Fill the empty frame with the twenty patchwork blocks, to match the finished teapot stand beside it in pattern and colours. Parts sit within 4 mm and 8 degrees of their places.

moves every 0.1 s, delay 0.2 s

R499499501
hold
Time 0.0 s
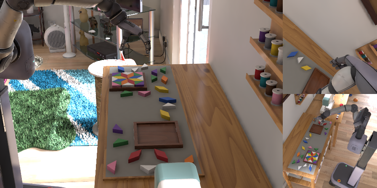C526 R495636621500600500599500483081t513490603i518589604m503590605r489590602e406580589

Ri501500500r500491501
Rm501500500r500464495
R500500501i502500500m502500500r502446473
Rr502456456
Rr502479460
hold
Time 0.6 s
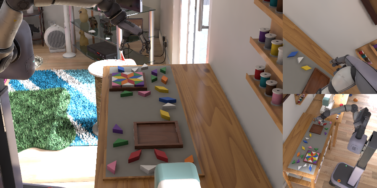C526 R495636621500600500599500483081t513490603i519589604m504590605r489555597e406580589

hold
Rr500500497
B503504503
B509513512
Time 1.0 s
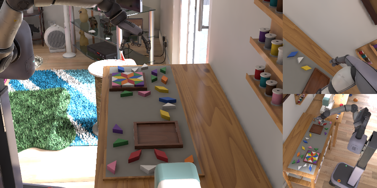C526 R495636621500600500599500483081t513489603i520589604m505590605r491534557e406580589

B517526523
B525537533
B530546540
B532549544
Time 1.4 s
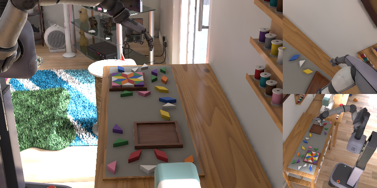C526 R499636629500600501599500486081t513489603i520589604m505590605r491534556e413580595

B532549544
B529543539
B523535531
B515523521
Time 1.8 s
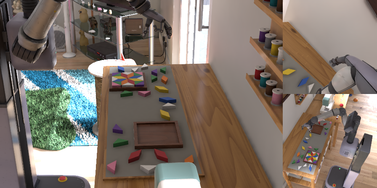C526 R518637666500600500600500498081t513489603i520589604m505590605r491534556e435580620

hold
hold
hold
hold
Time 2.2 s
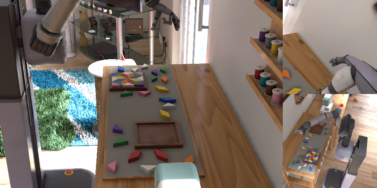C526 R525637686500600499600500505081t513489603i520589604m505590605r491534556e445579634

hold
hold
hold
hold
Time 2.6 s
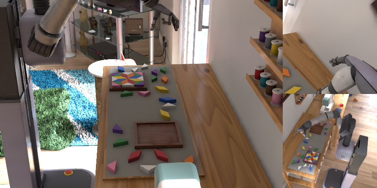C526 R524636684500600500600500505081t513489603i520589604m505590605r491534556e445580633

hold
hold
R497508499500506500500t500504501i500494501m500496500
R493517496500513500500t500512501i500485501m500488500
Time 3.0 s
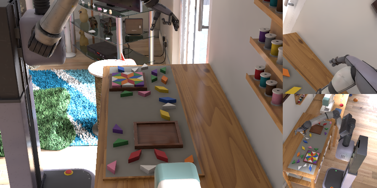C526 R524636684500600500600500505081t513489603i520589604m505590605r491534556e445580633

R490525494500519500500t500511501m500488500
R488529493500523500500t500513500i500489500m500488500
R488531492500525500500t500511500i500489500m500488500
R488532491499526500500t500512500i500490500m500488500
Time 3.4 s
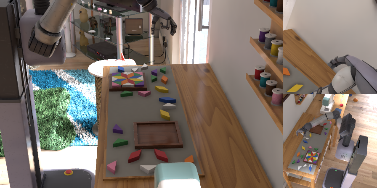C526 R523642683500600500600500492064t513500605i520575605m505579605r491534556e444578636

R488533491499526500500t500506500i500496500m500493500e498498528
R487532491499525499500t500504500i500497500m500495500
R487533491500525499500t500503500m500497500
R487533490500525500500t500504500i500497500
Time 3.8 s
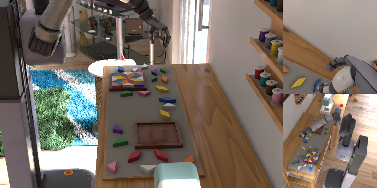C526 R519652680500600500594500465042t513511605i520566605m505567605r491534556e442576645

R488533491500526500500t501515498i499491499m500492498r500500498
R488533491500526500500t500503500i500498500m500498500r501500500
R488532491499526500500t500498500i500502500m500501500e510511524
R487533491499525500500r500500501
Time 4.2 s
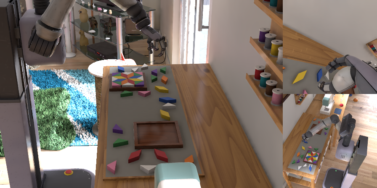C526 R515662677500600500581500441028t513520604i519560605m505561605r491534555e443577653

R487533491500525500500
R487533491500525500500e516516514
R488532491500526500500e519517508
R488532492500526500500e521519506
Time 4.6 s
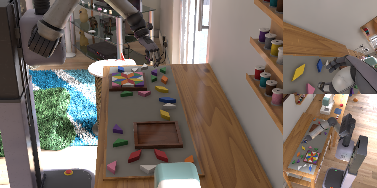C526 R512673674500600500562500421036t513515604i520564605m505564605r492534556e446581661

R488533492500526500500e520520508
R487533491499525500500e518520510
R487533491499525500500
R487532491500525500500
